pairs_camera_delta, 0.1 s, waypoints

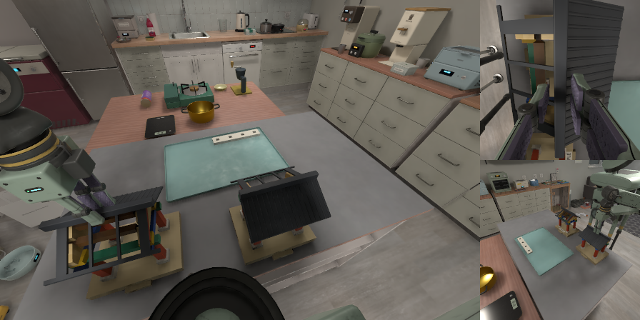R -282 97 338, 0 72 70, -29 -67 69, 25. Base. Camera 1338, 0 -72 -70

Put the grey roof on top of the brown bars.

position x=+0 y=-19 z=-18 rotation rx=+0.0 ry=+0.0 rz=+0.0 | base forward=+0 left=+0 turn_left=+0.0
